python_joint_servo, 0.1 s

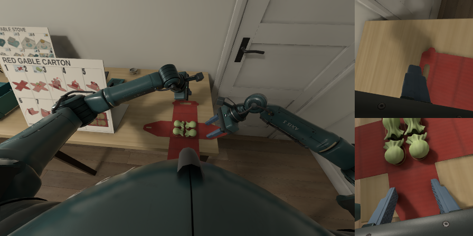R joints 45 49 -56 108 -93 69 -45, 418 -113 17, 0 58 -81, 100 1 0, 59. L joints 66 22 -71 94 -136 66 -26, 573 -14 93, 57 -36 -74, -80 -2 -60, 0. Torso joints 398. Base. Head 5 50. Camera 105 6 461, 64 5 -77, 8 -100 0
right.servo_j([0.782, 0.847, -0.983, 1.883, -1.629, 1.203, -0.786])
right.gripper.move(0.059)
left.servo_j([1.159, 0.377, -1.245, 1.645, -2.379, 1.154, -0.449])
left.gripper.move(0.000)
torso.move(0.398)
base.move(0.000, 0.000, 0.000)
head.move(0.079, 0.879)

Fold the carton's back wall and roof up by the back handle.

right.servo_j([0.777, 0.844, -0.989, 1.877, -1.638, 1.199, -0.789])
left.servo_j([1.191, 0.332, -1.218, 1.503, -2.193, 1.191, -0.547])
left.gripper.move(0.011)
head.move(0.077, 0.878)
